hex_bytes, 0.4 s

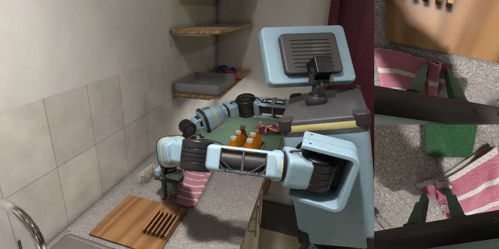R -9 723 1288, 0 100 -1, 78 -1 -63, 35. L -89 721 1048, -1 100 0, -91 -1 41, 35. Base. Camera 1659, -1 36 93, 100 2 0

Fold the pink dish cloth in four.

7D676A7CD800800800AC38018987C7800800800AB8800800800
